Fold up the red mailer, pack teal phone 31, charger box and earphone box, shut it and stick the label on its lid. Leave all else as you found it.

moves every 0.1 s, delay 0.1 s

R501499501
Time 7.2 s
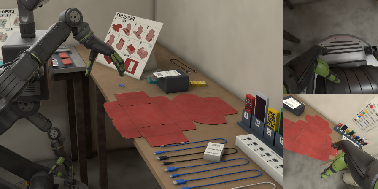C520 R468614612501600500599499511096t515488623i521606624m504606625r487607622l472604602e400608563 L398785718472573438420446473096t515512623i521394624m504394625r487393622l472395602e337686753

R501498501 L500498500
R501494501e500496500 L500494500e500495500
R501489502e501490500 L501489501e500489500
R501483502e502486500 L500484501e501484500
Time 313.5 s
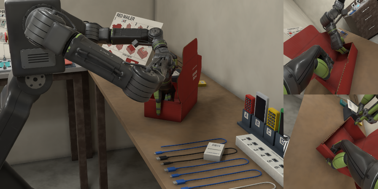C520 R518661634497597478516522596003t519536623i523555623m507553623r490543556l478542551e500603548 L525640671512591461473540588000t521456580i517452624m506456575r490460566l478461559e443604718

Rt501531486i497490496m498489494 L500499500
Rt500511496i499497499m499496498
Rt500501500i501500500m500500501
Rt500501500i501500500m500500501
R498506497t495503500i500506502m500505503r500497510l501497508
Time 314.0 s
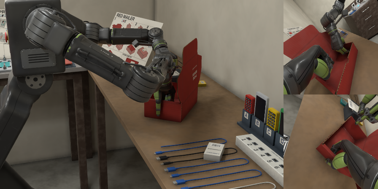C520 R518663634497597477516523596005t520534624i523555623m507552622r490543556l478542551e500604549 L525640671511591461473540587000t521456580i517452624m506456575r490460566l478461559e443604718

R498503497t496510498i499503501m499502501r500497508l501497507
R498503497t498516496i499498500m499497499r500499504l500499503
Rt501519494i499495499m499494497r500500497l500500498
R500504499t501516494
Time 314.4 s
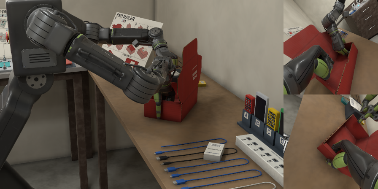C520 R518664633496597477516523596006t517535624i523558624m506555624r490541564l479539558e499604548 L525639671512591461473540587000t521456580i517452624m506456575r490460566l478461559e443604719

Rt501513495i499497499m500496498r500500497l501501498
Rt501511497i500499500m500499500r500501497l501501498
Rt501510497l501501498
Rr500501497l500501498
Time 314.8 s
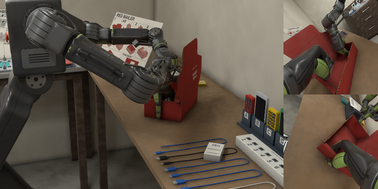C520 R518664634496597477516523596005t518535624i523557623m506554624r490541559l479540554e499605548 L525640671511591461473540587000t521456580i517452624m506456575r490460566l478461559e443604718

R500503498499499500500t501508498i500500501m501500500l500501498 L499499499
R500501496499497500500i500501501m500501500r500501498 L498501497501499500500
R501499494499494500500t500507498r500501500 L496502494502497500500
R502500491500492500500t499505498i500501500m500501500r500500501l500500501 L494503491504495501500
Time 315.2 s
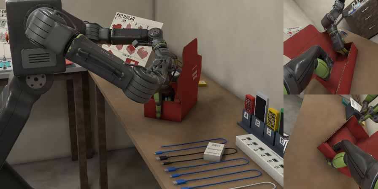C520 R518664633497597477513524596006t518536624i523558624m506555624r490542557l479541552e499604548 L525640671512592462472540588000t521456580i517452624m506456575r490460566l478461559e442604719

R502500489500491500500t499503499i500501500m500501501r500499502l500500502 L493504489504494501500
R501500488500489500500r500499503l500499503 L492505487505493501500
R502500488499487500500t499506498i500497499m500498499 L492505486505492501500
R503500488499486500500t500509497i500496499m500496498r500501500l501500500 L492505485505492502500
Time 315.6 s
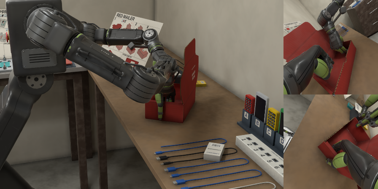C520 R519664629500597477498523597007t518536624i523560624m506557625r490541560l478540554e500603546 L522642666513594470463533587000t521456580i517452624m506456575r490460566l478461559e438605721

R503500488500486500500i499494498r500501498l500501498 L492506484505492503500e497496505
R503500488500486500500t500510497m500496499 L493506484505491503500
R503500488500486500500t500511497i499495499r499501497l500501498 L493505485505491502500
R501500492500487499500i499493498m500498499 L492505488505492502500
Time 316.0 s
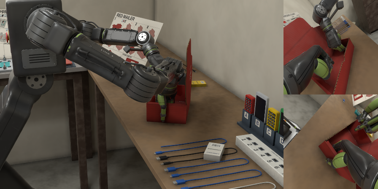C520 R521664625505597477478524595005t519536624i523559624m506554624r490542558l478541553e500602544 L519646660513597479451525584000t521456580i517452624m506456575r490460566l478461559e436604723

R500500496500487499500t499510497i500495499 L491505493505493503500
R499500498499488500500t499507497i500496499m500500499l500500499 L492505495504493503500
R499500499499489500500t498505499i500497500m500502501 L493504496503493503500
R499501499500491500500t497504499i500498500m500502501r500499501l501500501 L493504496503495503500
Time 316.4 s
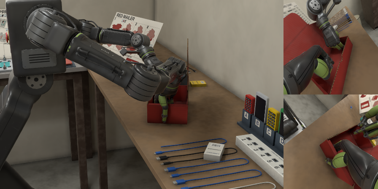C520 R522664623510597478462524589006t521536624i523560624m506553623r489543556l478542551e500601545 L516648658511598486441517579000t521456580i517452624m506456575r490460566l478461559e436603724

R499501499500493500500t496505498m500501500l501499502 L495503497502496502500
R499501499t496505499r500499502
R499501499499498500500t496504499i501499500
Rt496506498i501498499r500500502l500500501
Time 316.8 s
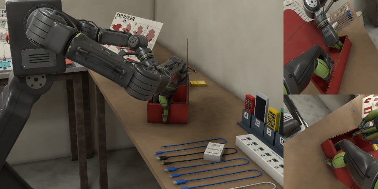C520 R522664623512597480455524586008t521535625i522560625m506555624r490542558l478541553e501601546 L515650657509599489437514576000t521456580i517452624m506456575r490460566l478461559e435603724

Rr500500501
L500499500501501500500
Rt496508498i500496499m500498500r500500499l501500499 L508502500501507500500
Rt496513496i499492498m499496499r500500498 L518504500500513500500
